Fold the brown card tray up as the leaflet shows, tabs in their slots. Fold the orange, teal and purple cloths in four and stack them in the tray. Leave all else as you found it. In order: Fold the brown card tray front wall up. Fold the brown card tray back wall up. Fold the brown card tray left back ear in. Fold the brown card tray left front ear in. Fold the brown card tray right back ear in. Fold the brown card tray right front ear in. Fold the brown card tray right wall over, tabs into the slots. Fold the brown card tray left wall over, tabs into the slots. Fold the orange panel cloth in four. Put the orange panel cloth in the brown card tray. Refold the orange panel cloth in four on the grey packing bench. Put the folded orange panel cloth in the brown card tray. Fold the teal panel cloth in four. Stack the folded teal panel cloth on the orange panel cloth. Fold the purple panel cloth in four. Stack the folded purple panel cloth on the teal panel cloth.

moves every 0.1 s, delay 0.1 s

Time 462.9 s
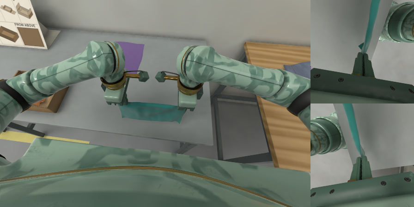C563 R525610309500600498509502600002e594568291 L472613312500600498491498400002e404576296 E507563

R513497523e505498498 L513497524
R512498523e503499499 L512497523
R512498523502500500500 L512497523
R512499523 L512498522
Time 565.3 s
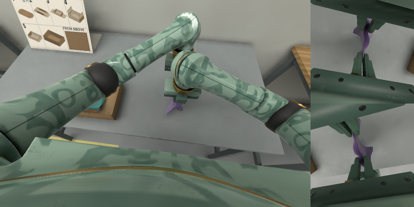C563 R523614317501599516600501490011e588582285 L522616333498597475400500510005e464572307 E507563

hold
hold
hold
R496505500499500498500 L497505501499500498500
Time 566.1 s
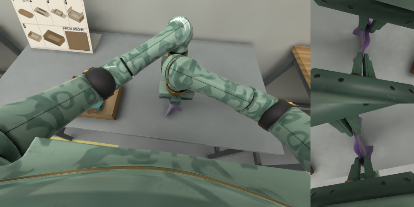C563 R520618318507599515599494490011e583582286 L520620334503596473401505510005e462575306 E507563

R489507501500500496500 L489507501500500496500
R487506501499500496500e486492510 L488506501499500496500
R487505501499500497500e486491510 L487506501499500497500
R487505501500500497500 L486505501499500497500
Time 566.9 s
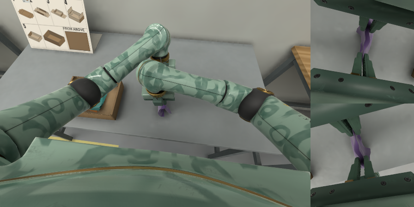C563 R508623319518597514598483490011e569579292 L508625335513595473402516510005e449583303 E507563

R497500500
hold
hold
hold
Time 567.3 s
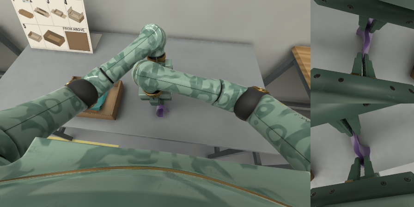C563 R506624319519597514598482490011e565578293 L507625335514595472402517510005e446584302 E507563

B500502500
B500507500
B500515500
L498499500 B500524500
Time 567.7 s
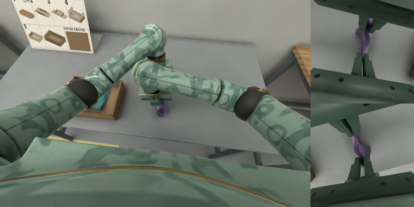C563 R506624319519597514598483490011e566579293 L507625335514595472402517510005e446584302 E507563

B500532500
B500539500
B500545500
B500549500
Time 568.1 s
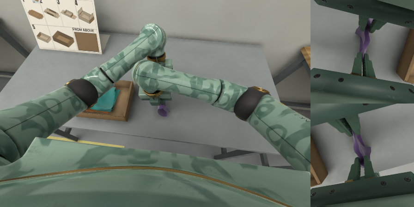C563 R506624319519597514598483490011e568579293 L507625335514595472402517510005e448584302 E507563

B500553500
B500556500
B500557500
B500557500
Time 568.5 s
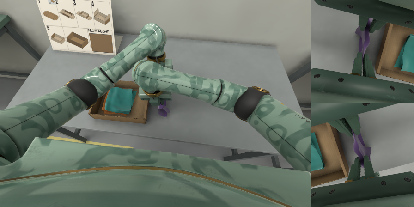C563 R506624319519597514598482490011e569579293 L507625335514595472402517510005e449584302 E507563

B500555500
B500552500
B500549500
B500544500
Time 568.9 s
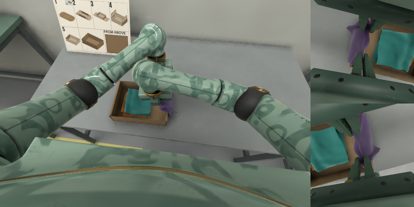C563 R506624319519597514598482490011e569578293 L507625335514595472402518510005e449584302 E507563

B500537500
B500530501
B500522501
B500514500
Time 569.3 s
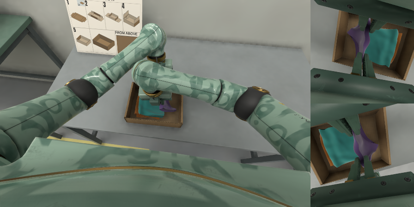C563 R506624319519597514598482490011e567578293 L507625335514595472402518510005e448584302 E507563

hold
hold
hold
hold
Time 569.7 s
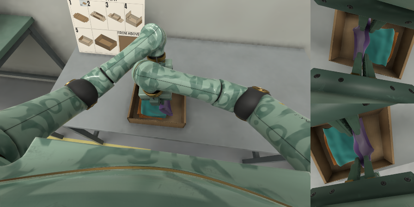C563 R506624319519597514598482490011e565578293 L507625335514595472402517510005e446584302 E507563

hold
hold
hold
R493503501500500499500 L493503501500500499500
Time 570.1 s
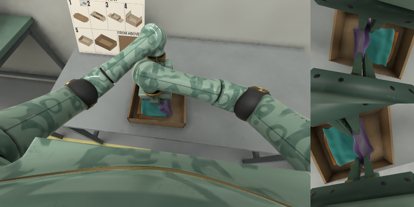C563 R506624319519597514598482490011e566579293 L507625335514595472402517510005e446584302 E507563

R486506502500500497500 L486507502500500497500
R484507502500500496500 L483509503500500496500
R485507502500499497500 L484509502500500496500
R486508502500499498500 L486508501500500497500
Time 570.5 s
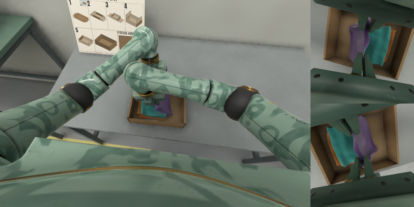C563 R501626320523596513597478490011e559578293 L501628336518594472403522510005e442586300 E507563

R486508501500500498500 L486509501500500498500
R486508501500500498500 L487509502500500498500
R487509501500500498500 L487509501500500497500
R489509501501500498500 L489509501500500497500
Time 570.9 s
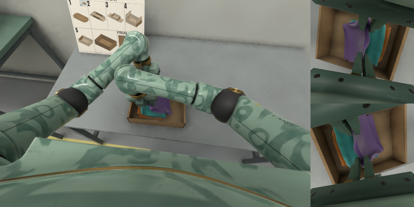C563 R495630321527596512596474491011e550579292 L495632337522593471404526510005e438589298 E507563

R490508500501500498500 L490509501
R491509500500500498500 L490509501500500499500
R491510501 L491510501500500498500
R491511501500499499500 L492511500
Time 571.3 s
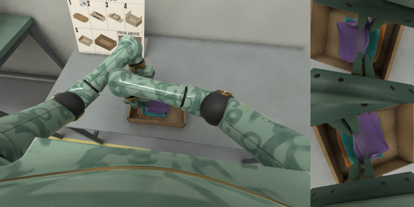C563 R491635321530595512595471490011e543579290 L491637337525593471405528510005e434590295 E507563

R493510500 L493511500500500499500
R495508500500500499500 L495508500
R496505500 L497505500500500499500
L498503500
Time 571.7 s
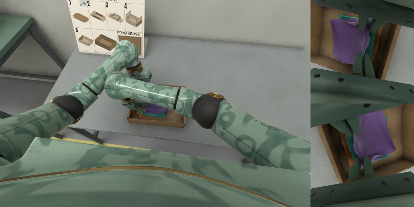C563 R488639322532594512595469491011e538579288 L488641337526592471405530510005e433592293 E507563

hold
R500500499
hold
hold
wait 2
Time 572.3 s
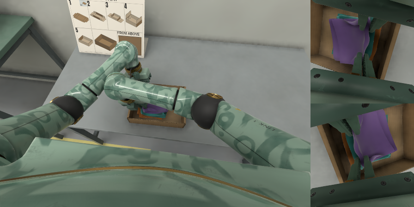C563 R487639322532594512595469491011e537579288 L488641337527592471405531510005e433592293 E507563

R499499500 L499499500
hold
hold
hold
R501499500500500500510 L501498499500500500511
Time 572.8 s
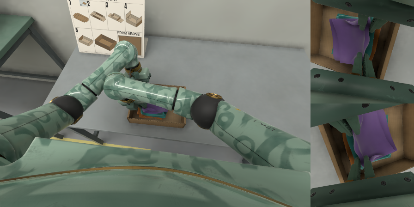C563 R487639322532594512595469491011e536579288 L487641337527592471405531510005e433592293 E507563

R502497500500500500513 L501497499500500500518
R502496499501500501500 L501497500501500501500
R501497499501500504500 L501497500501500503500
R499498500500500506500 L499497499501500506500
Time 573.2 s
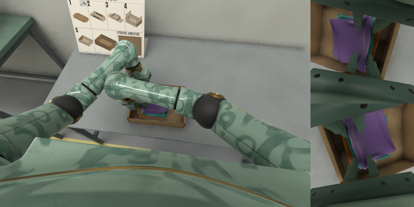C563 R488638322530594513595471490024e538579288 L488640337526592472405529510023e433592293 E507563

R496498500500500508500 L497497499501500509500
R494497500501500509500 L495497500501500509500
R494496500501500509500 L494496501500500509500e505496505
R494496500501500509500 L493496501500500509500
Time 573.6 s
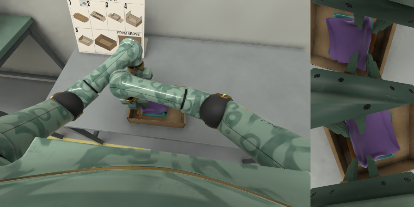C563 R486637322518597514598483490024e543580289 L486639337514595473402517510023e433590295 E507563

R493496500501500510500 L493495500501500509500
R493494501501501510500 L493494500501500510500
R494493500501500509500 L494493500501500509500
R497491500 L497491500501500505500
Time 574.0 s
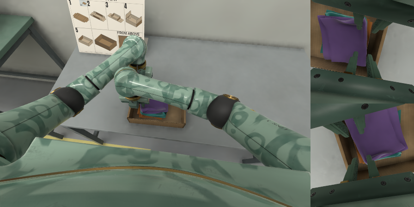C563 R483635322504599515599497490024e548582289 L483637338500597474401503510023e435588298 E507563

R499489500500500501503 L500489499500500502503
R500487500 L501486499
R502485499500500500503 L502484499
R504483499 L503482500
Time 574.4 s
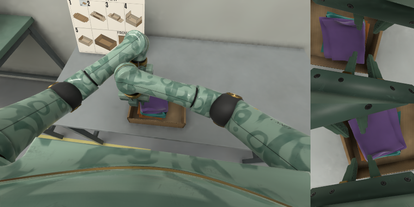C563 R483630322502599516600500490028e550581290 L483632338497597475400500510026e434585301 E507563

R504482500 L504482499e493485511
R502488500 L502489499e494488509
hold
hold
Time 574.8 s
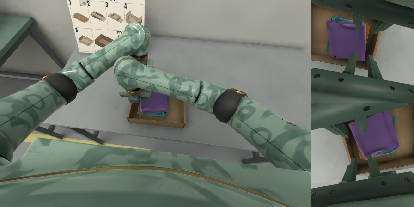C563 R484624322501599516600500490027e552579292 L484626338497597474400500510026e431580305 E507563

L501499500
R501498499500500500508 L500497500500500500510
R506493496500499500500 L497491504501499500500
R512488494499498500508 L494485508502498500511
R517486494498498500500 L491483508502498500500
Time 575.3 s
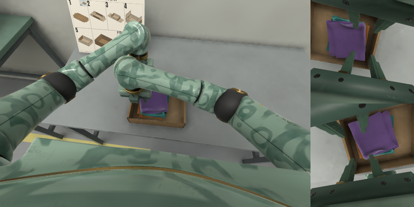C563 R485623321501599516600500491035e553579292 L483624338497597475400500509036e431579305 E507563

R520486494498498500508 L488483505502498500510
R525487495498496499500 L483484503503495501500
R529488495498495499508e527496502 L479485501504493501509
R534488495498495499500e532496500 L475485499503493501500
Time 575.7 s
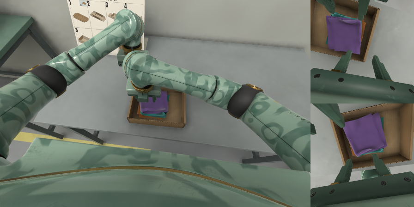C563 R493617319501599513600500495052e562577294 L478617341498598479400499504054e424574307 E507563

R539488495498494499507e537494499 L472485498503493501510
R544489495497494499500e541493496 L470486497503493501500
R546489494497494499508e543492493 L469487496503493501510
R546489494497494499500e543491490 L470489496503493501500
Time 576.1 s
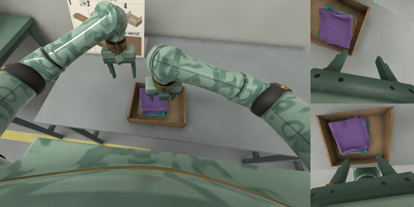C563 R510612317500599511600499504067e578575293 L466611340499599484400498493073e411570305 E507563

R546491495497494499508e541492488 L473491496503493501505
R545492495498495499500e539492485 L476493496503493501500
R543492495498495499505e536492483 L479494496503493500506
R540492495497494499500e532493482 L481494496503493500500
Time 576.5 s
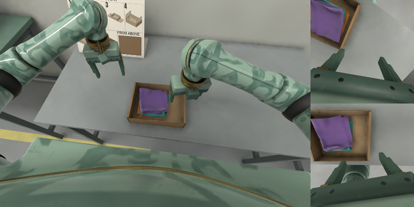C563 R530608315500600508599499513083e596572288 L454607339499599489402497482088e400567300 E507563

R538494495497493499506 L481495495502493501505
R536495496498493500500 L482496495502493500500
R536494497498493500505 L483496495503493500506
R535494497498493499500 L484497494503493500500
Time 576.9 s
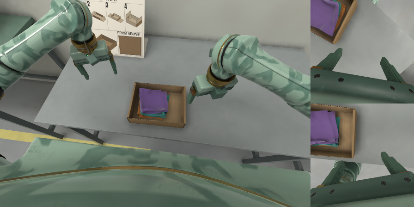C563 R546605313500600505597499523094e610569279 L446605337500600494404498472099e392565295 E507563

R534495497498493499506e520496480 L484497494503494500505
R534496498498494500500 L486498494503494501500
R533496498498494500505 L489498494503494501500
R532497498498493500500 L494499496502496500500
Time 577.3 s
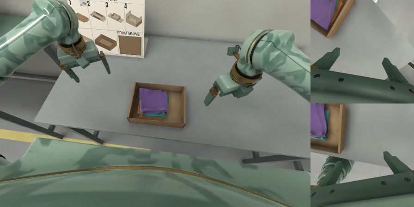C563 R562603312500600503594500533105e619567270 L439604334500600499407499462110e386563289 E507563

R530498498498494499500
R518498499499496499500
R506499500
hold
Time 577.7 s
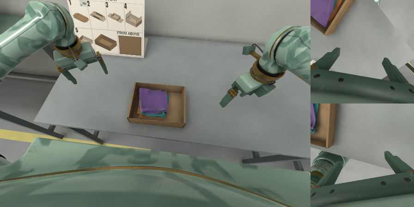C563 R573601312500600500591500541110e625564263 L438603333500600501409500459110e384563287 E507563

hold
hold
hold
hold
